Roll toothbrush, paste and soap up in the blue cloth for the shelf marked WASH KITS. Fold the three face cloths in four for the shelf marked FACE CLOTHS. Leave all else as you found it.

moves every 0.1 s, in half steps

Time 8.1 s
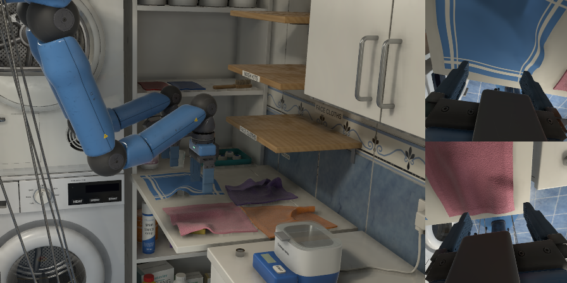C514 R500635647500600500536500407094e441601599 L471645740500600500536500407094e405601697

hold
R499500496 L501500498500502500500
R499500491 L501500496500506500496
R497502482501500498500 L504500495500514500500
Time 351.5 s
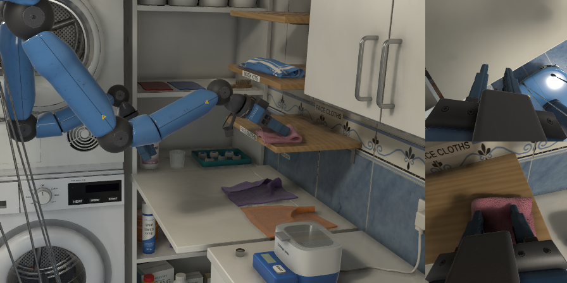C514 R559596668583550525529500404050e443591618 L456637723547588497463516409029e358607695

R490502497
R492504498
R496504499
hold
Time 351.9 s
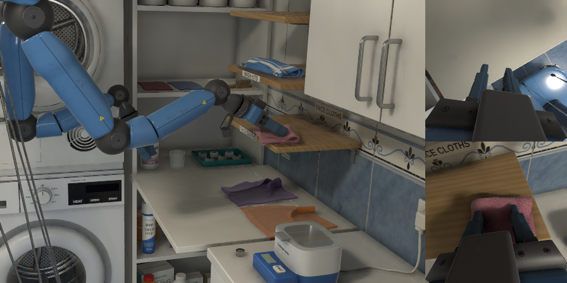C514 R558596667583550525529500404050e442592618 L456637723547588497463516409029e358607695

hold
R496504499
R494504498
R492502498
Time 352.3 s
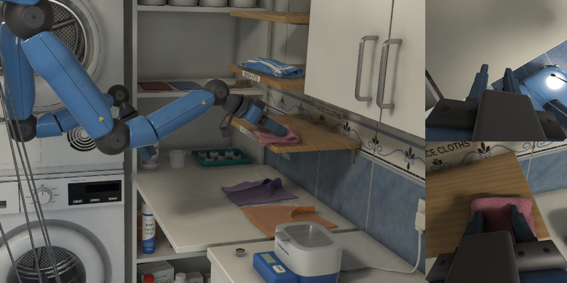C514 R557596667583550525529500404050e441593618 L456637723547588497463516409029e358607695

R489502496
R487504496
R487504494
R487502494
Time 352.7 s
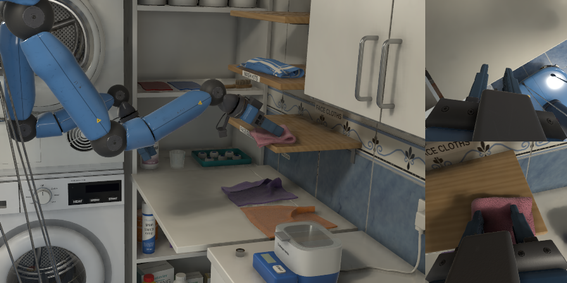C514 R555596666583550525529500404050e439594617 L456637723547588497463516409029e358607695

R487502494
R487504496
R487502496
R490502497
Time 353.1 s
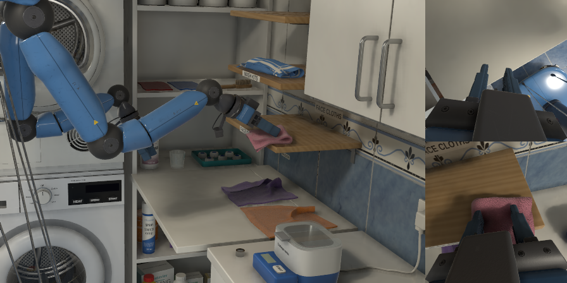C514 R552596665583550525529500404050e437595616 L456637723547588497463516409029e358607695

R494502498
R496504499
hold
hold
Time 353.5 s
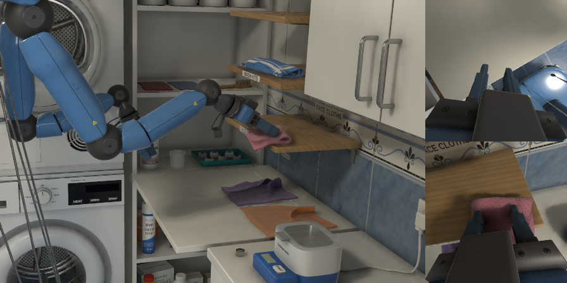C514 R551596665583550525529500404050e437596616 L456637723547588497463516409029e358607695

hold
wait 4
R501502503
R507502504499498502500
R513502506500496500500
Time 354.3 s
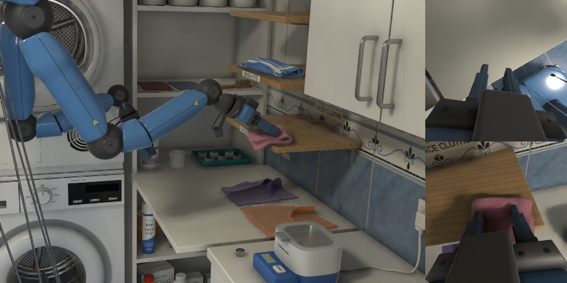C514 R552596665583550526530501404050e437595616 L456637723547588497463516409029e358607695

R518502508
R522502509500498500500
R524502510500496500500
R524502510500496500500
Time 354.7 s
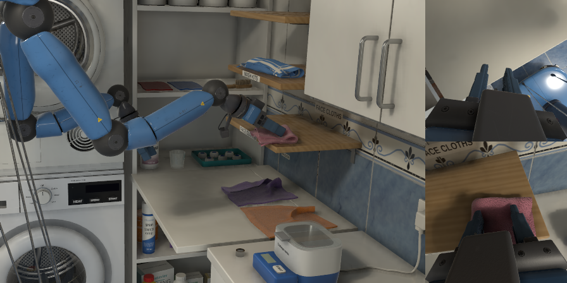C514 R557596667582550528532501405050e441593617 L456637723547588497463516409029e358607695

R524500510500496500500
R524502510500496500500
R524502512501496498500
R524500512501496498500
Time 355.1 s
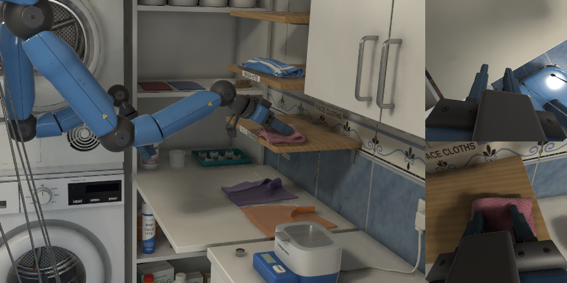C514 R562596669582549531535501406050e445591618 L456637723547588497463516409029e358607695

R522502509500496500500
R523502507500494500500
R523502507501494498500
R525502506501496498500
